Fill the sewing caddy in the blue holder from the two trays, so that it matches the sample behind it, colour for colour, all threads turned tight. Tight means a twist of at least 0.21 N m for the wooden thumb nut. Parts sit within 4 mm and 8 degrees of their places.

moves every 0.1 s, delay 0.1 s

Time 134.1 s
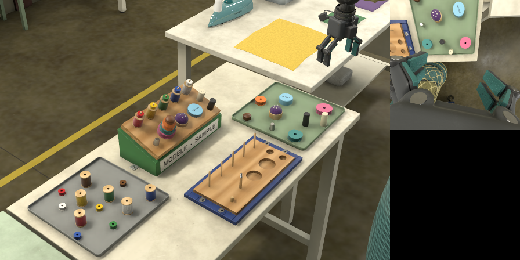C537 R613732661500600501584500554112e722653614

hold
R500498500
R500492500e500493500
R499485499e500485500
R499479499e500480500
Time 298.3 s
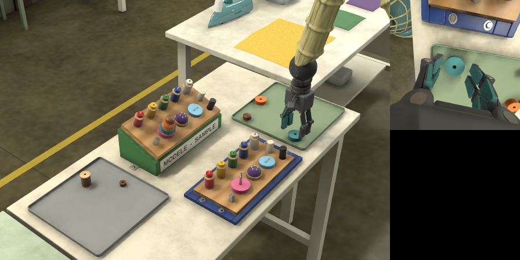C537 R581786639500600500431500572061e606614611

hold
R501504499
R501509498
R500512499
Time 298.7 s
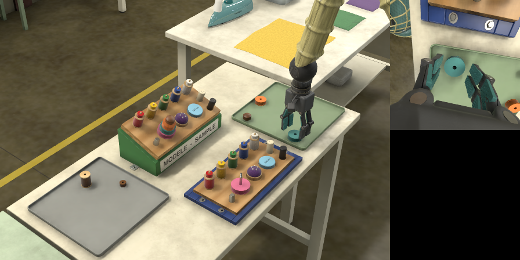C537 R581787639500600500431500572061e605615612

R500512500
R500508499
R500504499
R500501499501501500500
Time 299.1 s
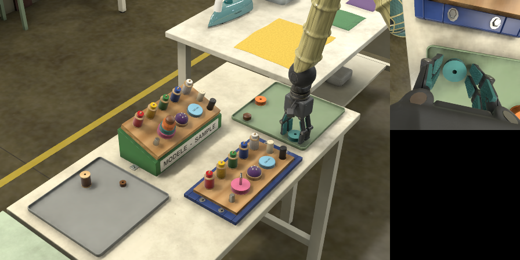C537 R581792639500600500431500572061e603619614

hold
hold
R501500500500500500460
R501500500500500500460
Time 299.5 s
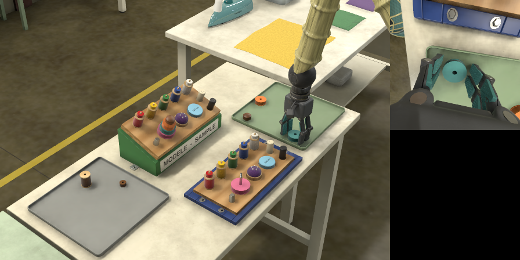C537 R581792639500600500431500573061e602619614

R500499500500500500460
R500499499500500500490
R500498499500499500490
R500493500500500500490
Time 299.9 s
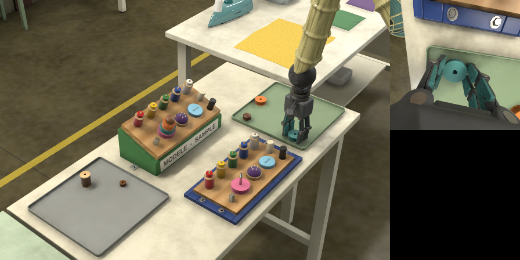C537 R581792639500600500431500572047e602619614

R500487499
R498478496500500500500
R495470493
R489466484
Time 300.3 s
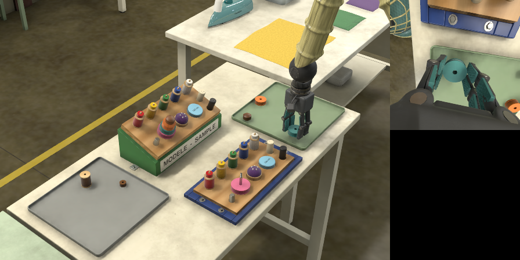C537 R581785638500600500431500572047e605614611

R482467475
R476473468
R474480464e489486462
R473487463
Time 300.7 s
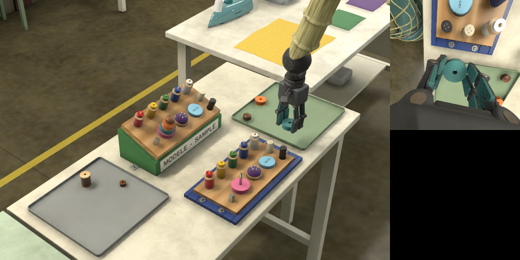C537 R572772626500600501431499572047e606604595

R471491462
R471495460
R471497460
R470499460
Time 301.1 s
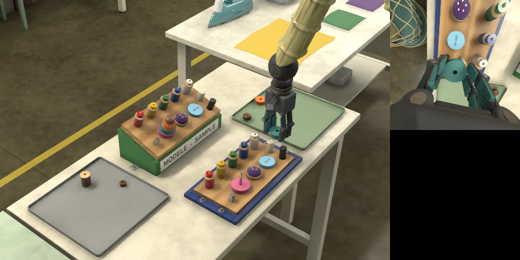C537 R559768609500600501431500572047e599601579

R470500460
R470501461e483503471
R471501461
R471501461
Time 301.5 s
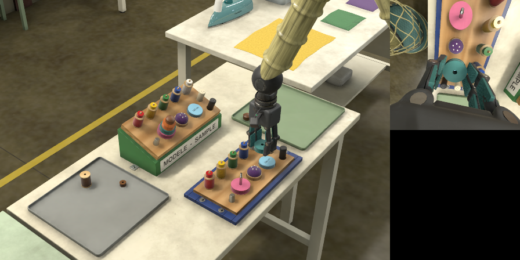C537 R546768592500600501431500572047e590602565

R472502462
R476503467
R480503474
R485504481
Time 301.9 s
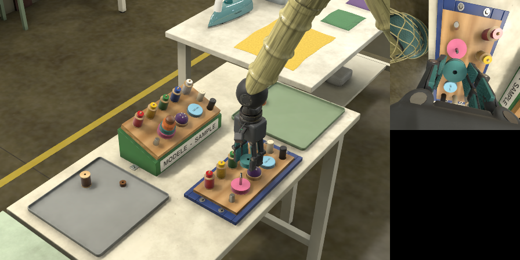C537 R535769576500600501431500572047e584604553

R490504486
R494503492
R497502496
hold
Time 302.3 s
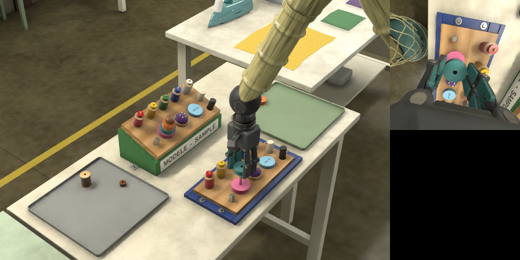C537 R531771571500600500431500572047e581606549

R500501500
hold
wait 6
R501501500
R500503500
